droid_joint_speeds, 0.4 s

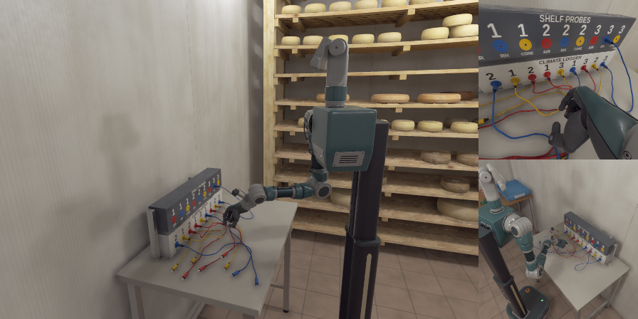R joints -10 13 -16 109 -20 -65 94, 466 -162 78, 39 31 -87, 51 -86 -7, 13, tips 17 27 107, 17 67 108, 6 43 74, -10 40 66, -21 39 59. Torso joints 866. Base. Camera 411 1027 733, -1 -96 -27, -100 1 -2

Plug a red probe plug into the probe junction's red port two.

[0.12, -0.02, -0.44, -0.34, -0.16, 0.35, -0.02, 0.86, 0.000, 0.000, 0.000, 0.000, 0.000, 0.000, 0.000, 0.000, 0.000, 0.000, 0.000, 0.000, 0.000, 0.000, 0.000, 0.000, 0.000, 0.000, 0.000]
